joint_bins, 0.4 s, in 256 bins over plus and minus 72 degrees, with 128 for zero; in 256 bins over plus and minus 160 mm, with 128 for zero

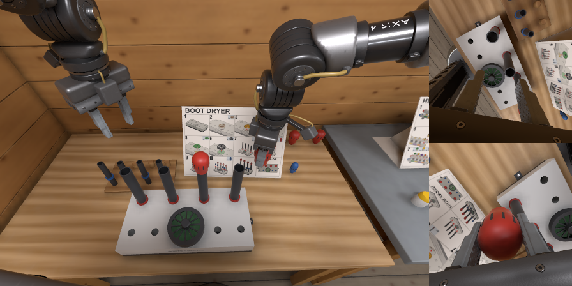R joints 116 10 -109 106 -70 21 109, 478 -74 293, 0 -1 -100, -97 24 0, 46. L joints 144 38 -118 126 -73 37 54, 409 267 424, 0 1 -100, 87 -49 0, 44. Torso joints 820. Base. Camera 129 11 696, 68 10 -73, 14 -99 0

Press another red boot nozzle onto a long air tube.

130 117 135 123 126 132 136 84 128 128 128 128 128 128 128 102 128 128 128 128
